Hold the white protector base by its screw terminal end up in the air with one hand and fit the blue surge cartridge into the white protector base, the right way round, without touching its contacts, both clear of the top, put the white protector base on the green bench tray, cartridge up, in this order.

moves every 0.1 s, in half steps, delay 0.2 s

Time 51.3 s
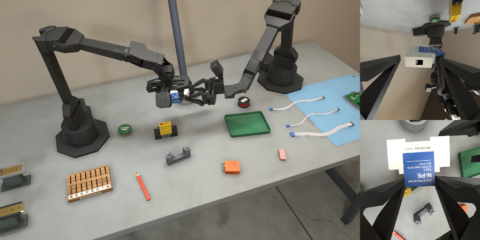C542 R489669461518596523598482498044 L499668474404521519478487403066

R522480502500496487500 L576384534498510505500
R546478502493478475500 L569380543498512505500
R573480503483460459500 L560388546498512505500
R597478503477446449500 L551400545498512505500
R608478503473440444500 L546408545497512503500
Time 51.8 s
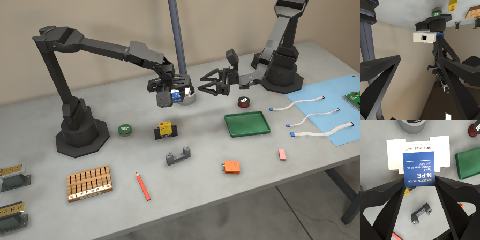C542 R491668461521595523598479501044 L512656476405521522475488404066

R611474502474438441500 L543410546497512503500
R612472504474438441500 L541412547497510503500
R613470505474438441500 L539414548499510503500
R612468504474440441500 L536416546499510503500
R611468502476440441500 L535422543499510503500
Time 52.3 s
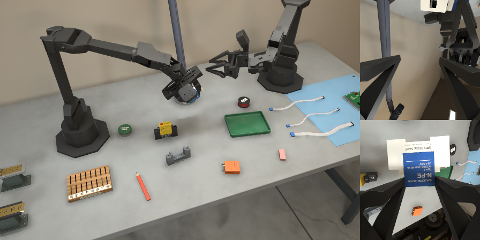C542 R509667462542588522576452544044 L520643484407520530467490406066

R610470498476440441500 L532424540497510503500
R607472497476442441500 L530426536
R606472497478442440500 L526428531494508507500
R601474497478442440500 L521434528494506507500
R597478496479442442500 L517442524
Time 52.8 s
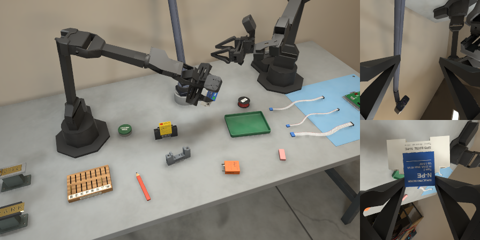C542 R528665463560573531528444578044 L525633491409521536462494408066

R590484497479442442500 L513450519493504505500
R583490499479440444500
R575496502479440444500 L508464510
R567502503479438444500
R558510502479438442500
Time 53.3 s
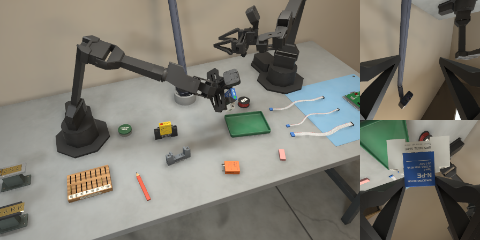C542 R545665464567556549472459586044 L528627494410520539459494409066

R549516501479440444500
R540522498481448449500
R532524499485456459500
R523524498492472471500
R516518498
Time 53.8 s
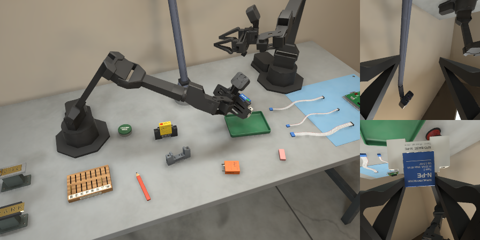C542 R555672465560542568428489569044 L528627495410520540458494409066

R510504498
hold
R508478497
L505472507
R506472498
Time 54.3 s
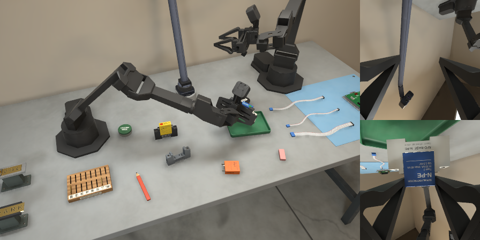C542 R558680465555539574420499560044 L528627495410520540458494409066

R504462500496500489500
R501462504492500484500
R499494503488500485500
R498524505490500491500
R500526504
